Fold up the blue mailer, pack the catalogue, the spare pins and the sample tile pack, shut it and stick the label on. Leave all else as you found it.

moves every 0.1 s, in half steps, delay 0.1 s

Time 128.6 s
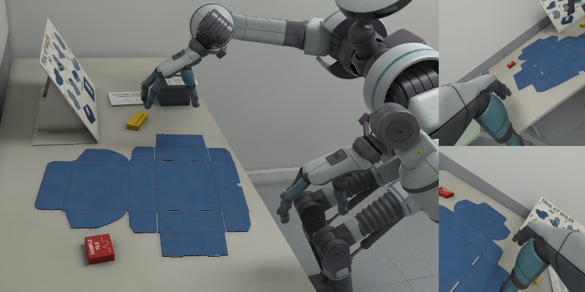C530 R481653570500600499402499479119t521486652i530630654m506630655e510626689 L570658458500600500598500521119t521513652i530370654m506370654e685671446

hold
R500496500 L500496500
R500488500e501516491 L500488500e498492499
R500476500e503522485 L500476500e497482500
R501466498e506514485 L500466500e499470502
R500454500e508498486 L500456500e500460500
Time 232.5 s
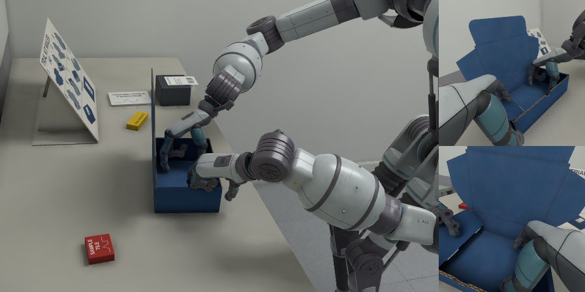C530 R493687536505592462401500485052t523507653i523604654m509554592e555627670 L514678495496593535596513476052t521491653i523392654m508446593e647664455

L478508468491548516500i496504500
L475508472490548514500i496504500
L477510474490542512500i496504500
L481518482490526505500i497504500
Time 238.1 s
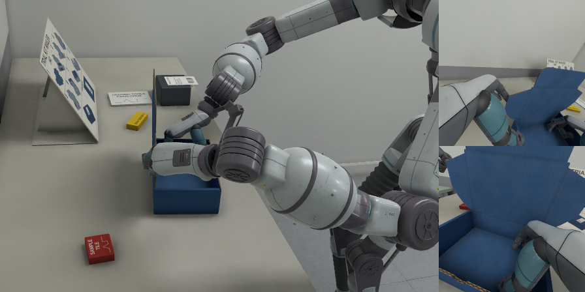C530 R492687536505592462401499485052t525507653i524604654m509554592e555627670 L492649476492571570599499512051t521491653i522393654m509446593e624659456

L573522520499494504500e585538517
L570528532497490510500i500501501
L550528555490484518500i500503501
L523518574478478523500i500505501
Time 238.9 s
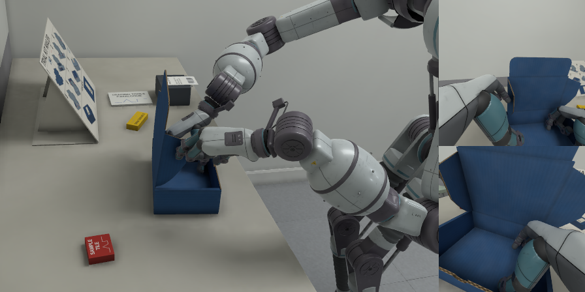C530 R493687536505592462401499485051t525508653i524605654m509554592e555627670 L502653497456579542589533531051t521491653i520395654m509446593e648676480

L434516551464482529500
L439518536472486525500e490518568
L447518524481490521500i501499500e495506530
L450520514490494520500e494500505
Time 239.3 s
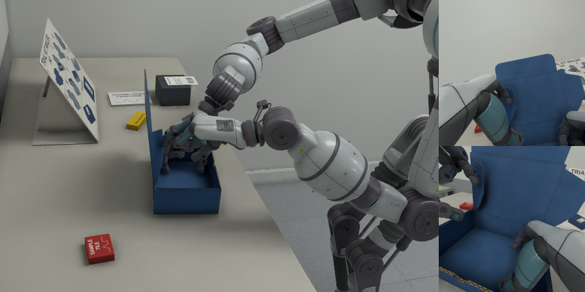C530 R493687536505592462401499485051t525508653i524605654m509554592e555627670 L491655504439576521578554531049t521491653i522398655m509446593e646680493

L460516509496496513500i501497500e496498499
L476514503498498506500i501496500e499500498
L507504496504502495500i500496500
L544498486512508483500i500495500
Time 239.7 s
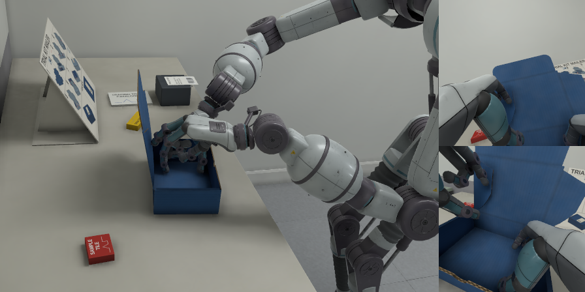C530 R493687536505592462401499485051t525507653i524604654m509554592e555627670 L488656505434573519575559531050t521491653i523395655m509446593e646679492

L564492467521514473500
L568492448529518467500i499497500
L551494428534522462500
L530492415535524460500i499500500
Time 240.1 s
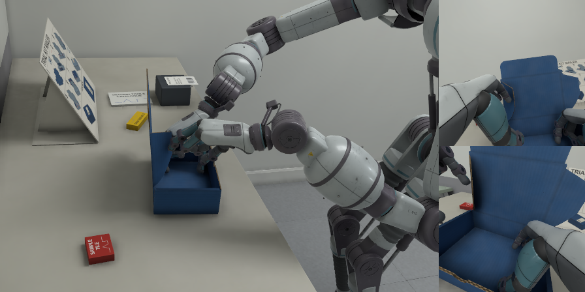C530 R493687536505592462401499485051t525508653i524605654m509554592e555627670 L502654497453579539587537531052t521491653i522392655m509446593e652672470

L524490422520524460500i500501500
L538492445496522459500i500502500
L554492468477520459500
L563494479466518460500
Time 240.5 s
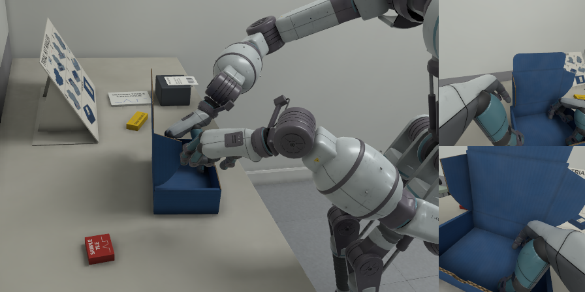C530 R493687536505592462401499485051t525507653i524604654m509554592e555627670 L512651485481587545597512519051t521491653i521393655m509446593e648658447

L548498485472514468500
L521500492485508481500
hold
L492504498
